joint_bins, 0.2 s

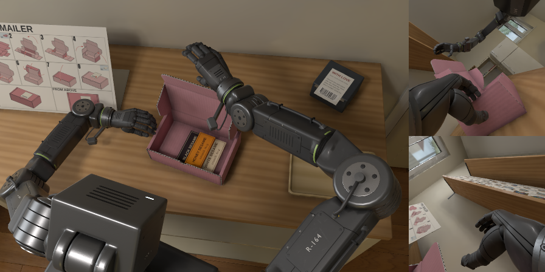R joints 115 23 -119 104 131 24 -21, 541 120 358, 38 70 -60, 28 53 80, 60, tips 12 3 105, 17 76 105, 3 75 105, -10 76 102, -23 76 91. L joints 10 47 -14 78 137 -76 -99, 452 256 67, 18 -74 -65, -15 64 -76, 31, tips 13 -18 105, 17 -61 105, 3 -61 105, -11 -61 102, -23 -63 92. Torso joints 771. Base. Camera 38 -197 1140, 39 24 -89, 42 -91 -6

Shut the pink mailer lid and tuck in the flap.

78 134 199 112 83 54 132 191 128 128 128 128 128 128 128 128 128 128 128 128 128 128 128 128 128 128 128 128 128 128 50 128 128 128 129 128 128 128 128 128 128 128 128 128 128 128 128 128 128 128
